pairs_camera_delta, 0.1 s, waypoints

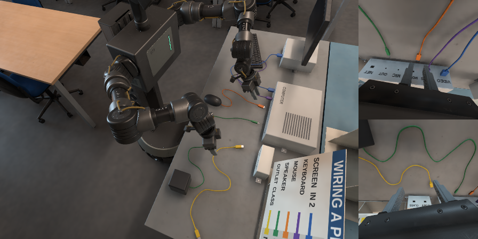R 155 110 948, 35 50 79, 6 -85 52, 75. L 410 -128 1140, 51 65 56, 52 -75 40, 25. Base. Camera 1868, -10 -52 -85

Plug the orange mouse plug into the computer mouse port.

R: position x=+0 y=+1 z=+0 rotation rx=-0.1 ry=+0.6 rz=-0.3 grip=-1 | L: position x=+2 y=+4 z=+4 rotation rx=+0.0 ry=+0.0 rz=+0.1 | base forward=+0 left=+0 turn_left=+0.0
